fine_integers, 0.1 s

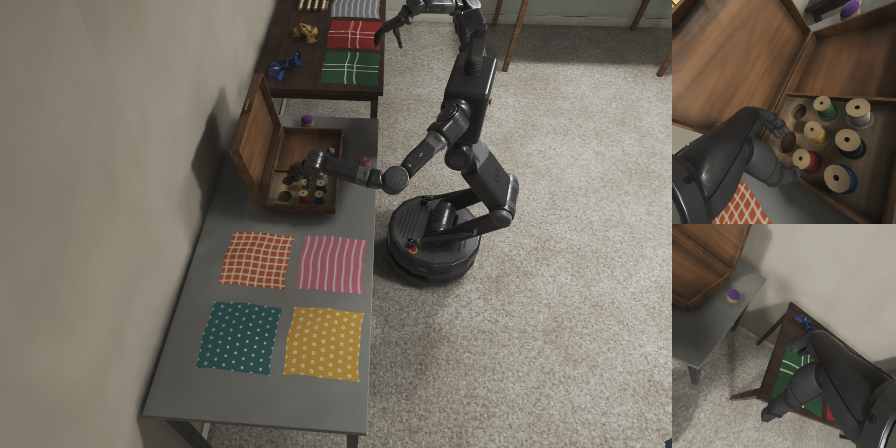R 421 -300 1123, 0 0 -100, 98 17 0, 96, tips 15 -12 123, 21 106 124, 4 106 125, -13 107 122, -28 104 102. L 549 502 936, 1 0 -100, -91 42 0, 54, tips 15 -12 124, 24 -81 126, 6 -81 125, -10 -40 66, -21 -39 60. Base. Camera -55 1702 2336, 22 -58 -78, -94 -34 -2
42068,-30049,112278,-20191,-24036,-59,9600,1494,-1202,12307,2112,10564,12424,394,10632,12533,-1255,10667,12163,-2815,10435,10223,54889,50177,93593,-16873,26426,-13,5415,1508,-1218,12437,2401,-8122,12580,642,-8143,12529,-973,-3989,6607,-2140,-3882,5980,0,0,0

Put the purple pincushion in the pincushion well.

42081,-30067,112264,-20190,-24035,-76,9600,1492,-1200,12307,2112,10562,12425,393,10631,12533,-1256,10666,12164,-2816,10434,10224,55801,47247,95381,-16991,26358,-15,5421,1525,-1155,12461,2388,-8061,12579,646,-8150,12525,-978,-3997,6545,-2101,-3929,5946,-1,0,0
